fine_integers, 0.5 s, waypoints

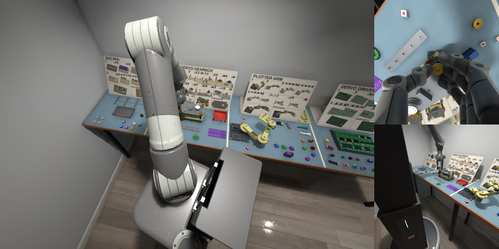R 306 -463 116, 2 -2 -100, 87 -50 3, 19, tips 0 -19 175, 30 11 176, 0 23 179, -30 14 176. Base. Head -64 56. Camera -29 93 874, 25 -50 -83, -90 -44 0
30623,-46338,11558,26967,15611,205,1870,0,-1890,17463,3034,1115,17564,0,2310,17867,-3034,1353,17571,0,0,0,-11175,9757

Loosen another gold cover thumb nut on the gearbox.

30650,-46510,11599,25621,17733,376,2769,0,-2411,17509,3034,1657,17614,0,2814,17879,-3034,1895,17622,14,-4,0,-11172,9757
